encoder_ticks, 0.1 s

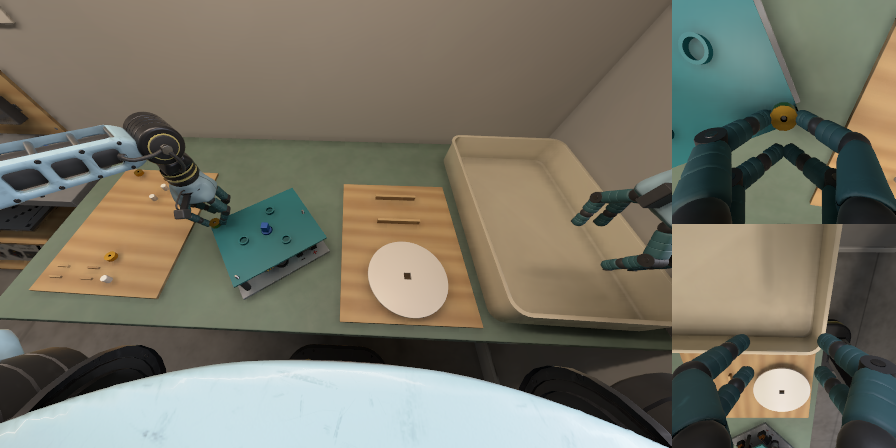R joints 131 102 -105 124 -83 115 24, 315 -421 1038, 0 -1 -100, -100 -1 0, 63, tips 19 -40 131, 19 40 131, -19 40 131, -19 -40 131. L joints 112 70 -121 112 -87 77 140, 434 318 895, 0 0 -100, -19 98 0, 19, tips 19 17 131, 19 -18 131, -19 -7 128, -19 6 128. Torso joints 663. Base. Camera 123 3 1350, 55 2 -84, 4 -100 0
3540,3207,851,3460,1108,3360,2324,63,19,-40,131,19,40,131,-19,40,131,-19,-40,131,3317,2844,673,3318,1057,2929,3644,19,19,17,131,19,-18,131,-19,-7,128,-19,6,128,663,0,0,2048

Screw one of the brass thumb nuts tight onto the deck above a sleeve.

3540,3208,851,3461,1109,3360,2324,64,19,-41,131,19,40,131,-19,41,131,-19,-40,131,3307,2834,685,3331,1056,2930,3248,4,19,8,128,19,-2,125,-19,-3,126,-19,4,126,663,0,0,2048
